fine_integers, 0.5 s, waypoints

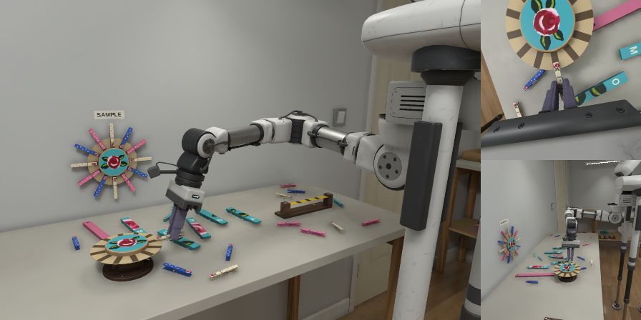R 556 415 62, 1 31 -95, 100 -3 0, 10. Base. Camera -153 702 398, 81 -55 -20, -55 -83 2
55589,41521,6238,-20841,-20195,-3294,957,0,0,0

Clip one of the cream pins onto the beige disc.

55606,42404,6207,-20752,-20197,-3361,0,0,6,-1
